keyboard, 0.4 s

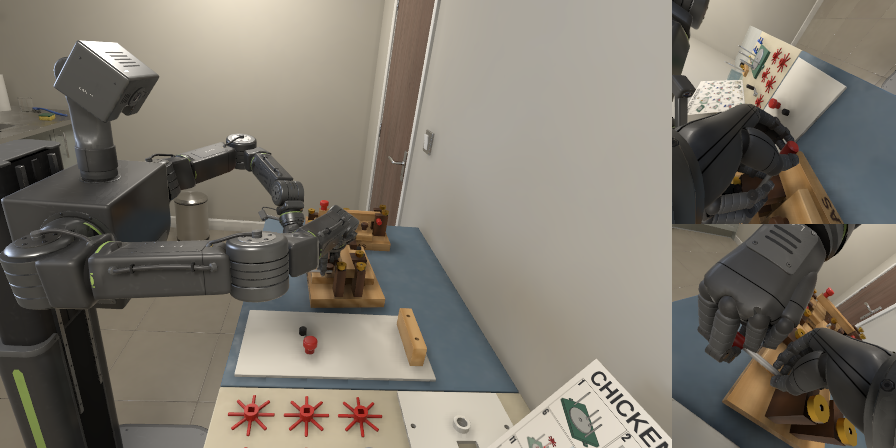R 14 517 859, 0 100 0, -14 0 99, 7, tips 13 30 105, 20 49 106, 5 48 106, -8 33 55, -18 33 50. L -55 516 848, 25 97 3, -9 0 100, 12, tips 13 -26 105, 20 -51 105, 5 -51 105, -9 -36 47, -18 -35 43. Base. Camera 1469, 4 41 91, 100 -10 0

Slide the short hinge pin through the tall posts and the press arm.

R> x7 thumb 0 6 -2 index -1 -2 -1 middle 0 -2 -1 ring 0 0 -1 L> x12 thumb -1 1 1
